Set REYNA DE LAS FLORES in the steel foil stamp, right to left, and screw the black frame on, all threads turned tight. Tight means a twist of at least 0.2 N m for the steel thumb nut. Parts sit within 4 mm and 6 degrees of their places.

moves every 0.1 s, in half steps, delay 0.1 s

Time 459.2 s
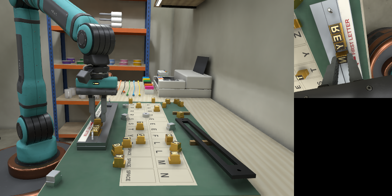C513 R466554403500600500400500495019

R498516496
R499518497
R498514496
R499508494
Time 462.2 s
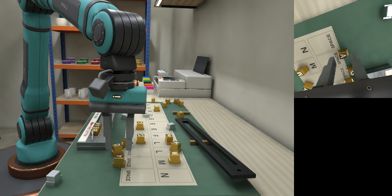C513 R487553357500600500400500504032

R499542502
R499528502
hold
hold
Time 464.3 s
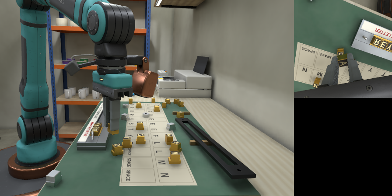C513 R480547373500600500449500586019

R465498575501634498500
R465496575501634498500
R467496576498634499500
R466496578500634500500
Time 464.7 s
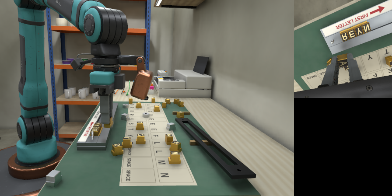C513 R475547384500600500519500598019

R465498582500634500500
R462502584500634500500
R460510591500634500500
R463522578500618500500
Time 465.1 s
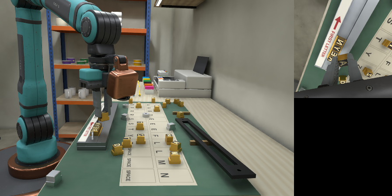C513 R470547398500600500585500553019

R474538552500588500500
R486540527500556500500
hold
R498512503
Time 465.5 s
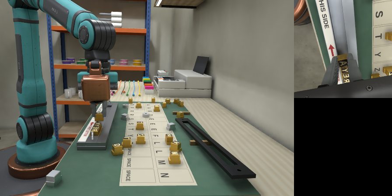C513 R466553407500600500600500508019

hold
hold
hold
R498502499
R499508497
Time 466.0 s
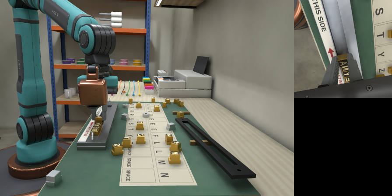C513 R466554407500600500600500506019

R499516497
R499520497
R498516496
R499508494
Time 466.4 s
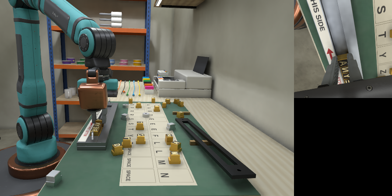C513 R466556406500600500600500506019

hold
hold
hold
hold
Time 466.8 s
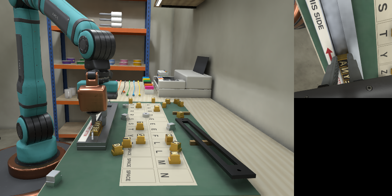C513 R466557405500600500600500506019

R499498502500502500513
hold
hold
R499498502500500500500
R501486503
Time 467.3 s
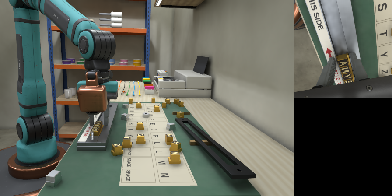C513 R466557405500600500600500505032

R501464506500504500500
R513450529500516500500
R530450566500536500500
R550464602500554500500
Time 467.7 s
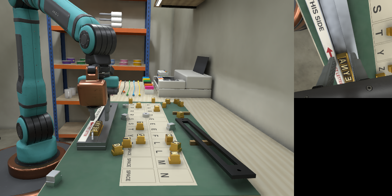C513 R467553407500600500600500501032

R562478623500568500500
R563492629500572500500
R561500625500568500500
R552508605501554498500
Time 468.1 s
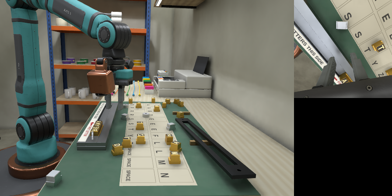C513 R478550427500600499593500462032

R538516580501536498500
R523518550
hold
R504506512
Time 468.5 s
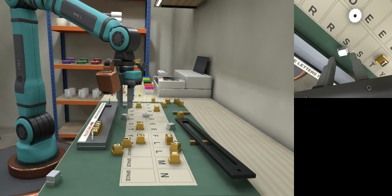C513 R483552437500600499586500448032

hold
hold
hold
hold
R497514501500502500500
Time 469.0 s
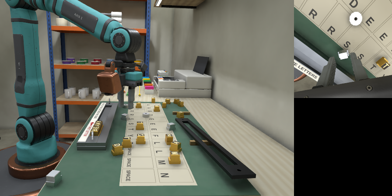C513 R483553438500600500586500448032

R497532501
R497542501
R498542499
R498528499
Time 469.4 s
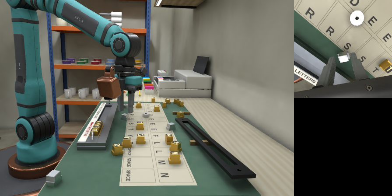C513 R483558438500600500585500448032

hold
R499504502
hold
hold
R499498502500500500468
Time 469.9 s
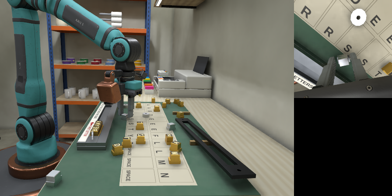C513 R483560438500600500585500448032

hold
hold
hold
R497482501
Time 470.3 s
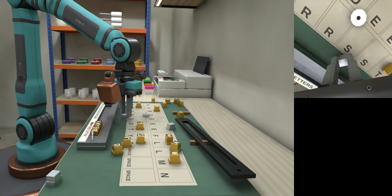C513 R483560438500600500585500448019

R497458501
R488432485500488500500
R471418459500470500500
R450428424500448500500
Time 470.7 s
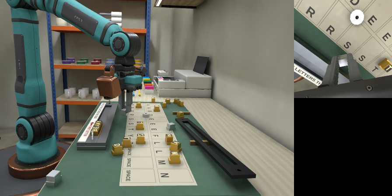C513 R482554437500600500586500450019

R431450396500430500500
R421482385500426500500
R422506383498428499500
R435526403497442501500
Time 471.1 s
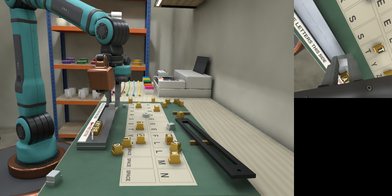C513 R472547422500600501598500483019

R458540434497460501500
R479538466
R491526488
R495512497
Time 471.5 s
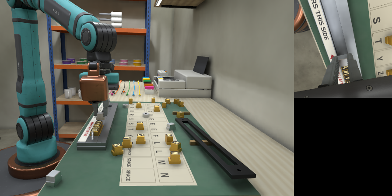C513 R466552411500600500600500504019

hold
hold
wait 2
R500504500
R501510498
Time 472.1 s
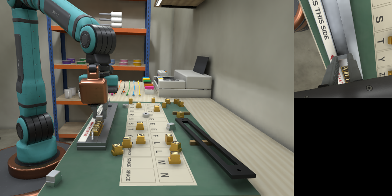C513 R465554411500600500600500505019

R500516496
R500518496
R499514494
R499508494
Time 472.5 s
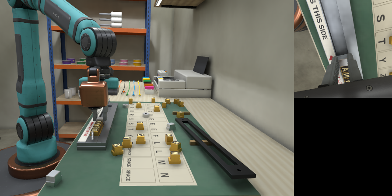C513 R466556410500600500600500505019

hold
hold
hold
R498498499500498500513
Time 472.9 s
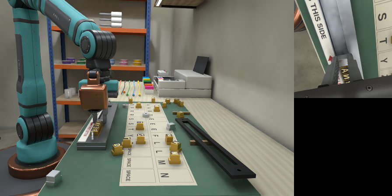C513 R466557410500600500600500505019

hold
hold
R499498502
R501484498
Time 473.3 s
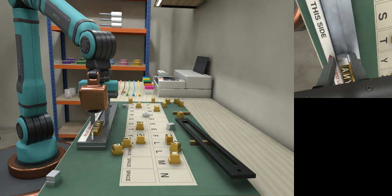C513 R466557409500600500600500506032

R505460492498496499500
R518446464498488499500
R538450424500476500500
R556468387500464500500
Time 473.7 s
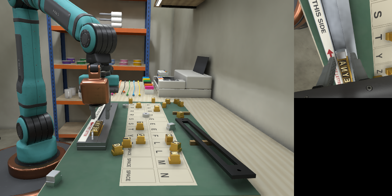C513 R467552407500600500600500509032

R569486362500454500500
R571496356500452500500
R568500361500454500500
R558508381498464499500
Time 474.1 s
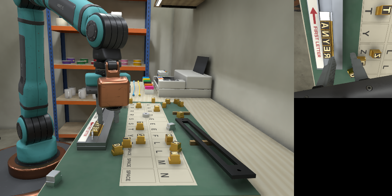C513 R479550383500600501594500535032

R544514410498476499500
R528516444498486499500
R513512471
R505504489
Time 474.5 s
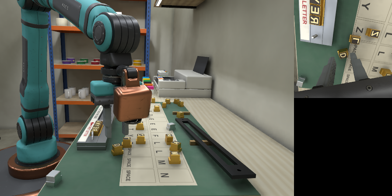C513 R485552371500600500589500545032

hold
hold
hold
R499516502
R499532502
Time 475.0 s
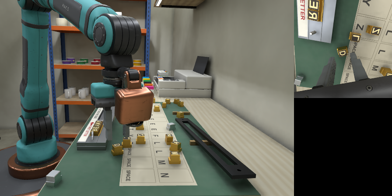C513 R485552370500600500589500545032

R499544502500498500500
R499540502
R498526503
R498514503
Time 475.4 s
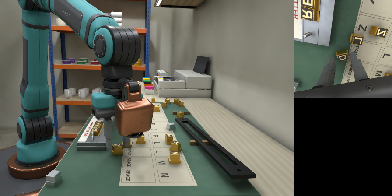C513 R485559370500600500589500546032

hold
hold
hold
hold
R499496502500500500468
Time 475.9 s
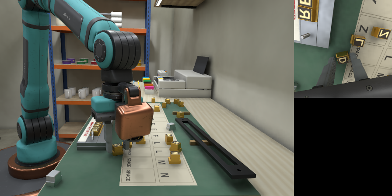C513 R485560370500600500589500546032

hold
hold
hold
R499480502500498500500
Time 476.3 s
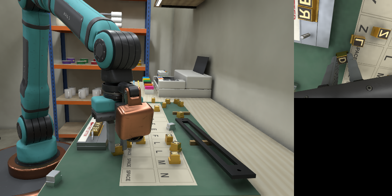C513 R485560370500600500589500546019

R499452502500494500500
R493428515498470499500
R484420537498432499500
R472432560500396500500
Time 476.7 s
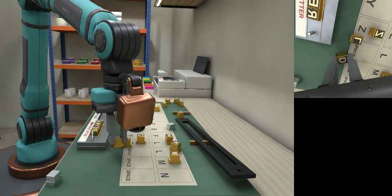C513 R484554371500600500585500552019

R467454576500376500500
R464476581500368500500
R464490581500366500500
R465494579500364500500
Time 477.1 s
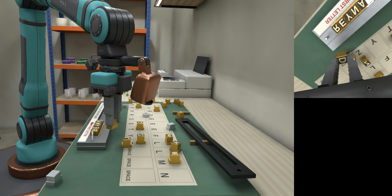C513 R480547382500600500536500593019

R465496579500364500500
R466496578500364500500
R466496578502364501500
R464496577502364501500
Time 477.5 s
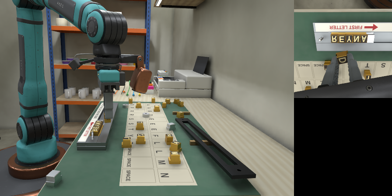C513 R475547394501600499464501593019

R462498580502364501500
R462502584500364500500
R460510591500366500500
R463522578500382500500
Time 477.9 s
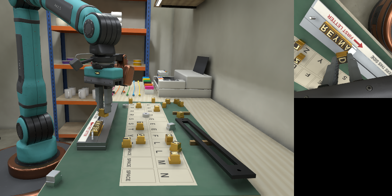C513 R469547408500600500407500536019

R473538554500410500500
R486540527500444500500
R494528510
R496512502500488500500
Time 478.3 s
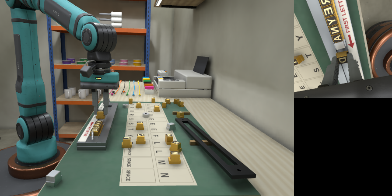C513 R465553415500600500400500498019

hold
R497498501
hold
hold
hold
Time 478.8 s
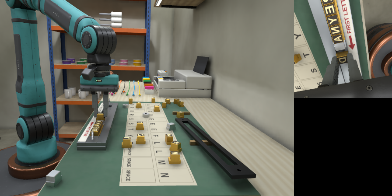C513 R465554415500600500400500495019

R500504500
R499510497
R500516496
R499518494
R499514494
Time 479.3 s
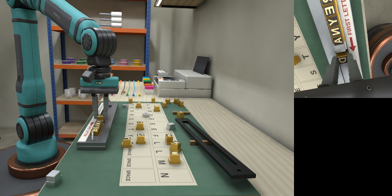C513 R465556414500600500400500495019

hold
R499502497
hold
hold
R500500500500500500513
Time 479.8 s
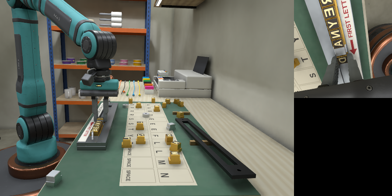C513 R465557414500600500400500495019

hold
hold
hold
R502482504500502500500
R512456507500506500500
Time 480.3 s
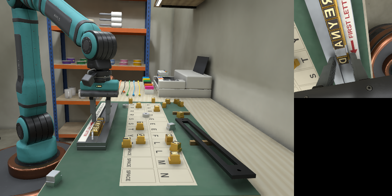C513 R466558413500600500400500495032

R542444524500520500500
R583452545500538500500
R624470563500558500500
R647486575500572500500
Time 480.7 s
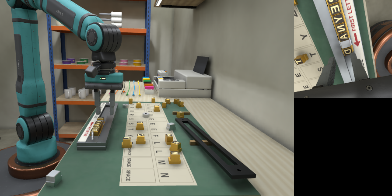C513 R471551416500600500400500503032

R658494579500582500500
R659496582498588499500
R660498583499590497500
R660498583499588497500
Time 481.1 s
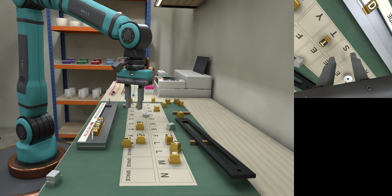C513 R497549428499600500413499549032

R659500582501582498500
R653502579501574498500
R634508569501560498500
R603516554501542498500
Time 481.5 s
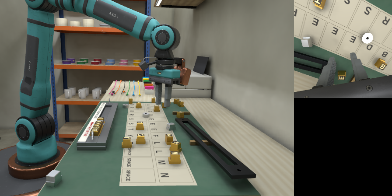C513 R519550439499600500438500579032

R568518535501524498500
hold
R514506508
hold
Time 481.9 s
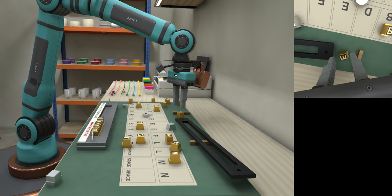C513 R533552446499600500454500589032

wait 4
R498498499
hold
hold
R498514499
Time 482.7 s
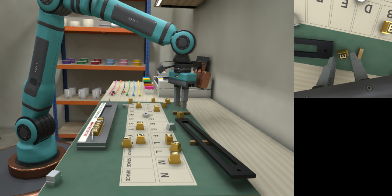C513 R534553446500600500454500589032

R498530499498502499500
R498542499
R497542501
R497528501
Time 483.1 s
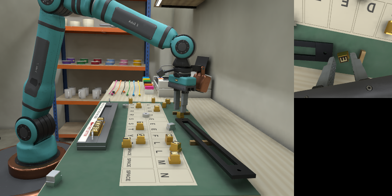C513 R533558446500600500455500589032

hold
hold
hold
hold
R499498502500500500468
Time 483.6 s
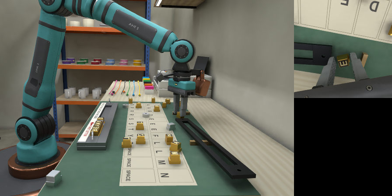C513 R533560446500600499455501589032

hold
hold
hold
R498482499
R498454499500502500500
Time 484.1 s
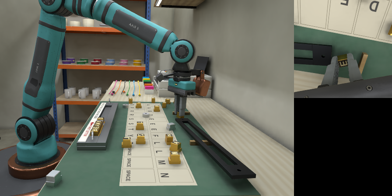C513 R533560446500600499455500589019

R478428493500520500500
R442416480501548498500
R402428465501578498500
R370452452500604500500
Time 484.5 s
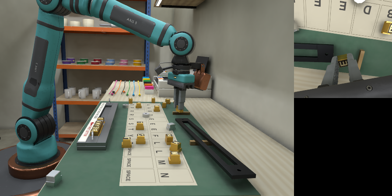C513 R531552445500600500462500593019

R353476444500618500500
R349492444499626502500
R349496444500630500500
R351498445499632502500
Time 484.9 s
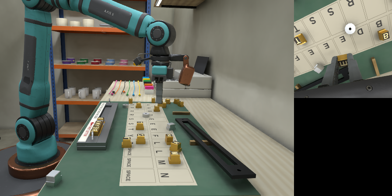C513 R510546437501600500521500598019

R349498444499632502500
R347498443499632502500
R347504443499624502500
R353512444499610502500
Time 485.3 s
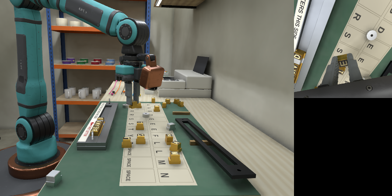C513 R484546427501600500585499553019

R379526453499586502500
R421540465499558502500
R459540479499534502500
R485528490
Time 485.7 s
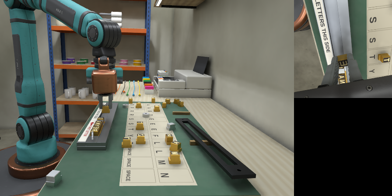C513 R467550421501600500599499512019

hold
hold
hold
hold
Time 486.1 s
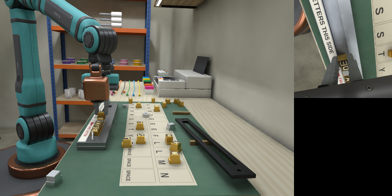C513 R465554419500600500600500505019

R500502500
R499508497
R500516496
R500520496
R500516496
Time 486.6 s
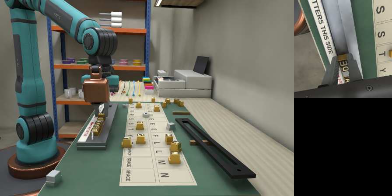C513 R465555419500600500600500505019

R499510494
hold
hold
hold
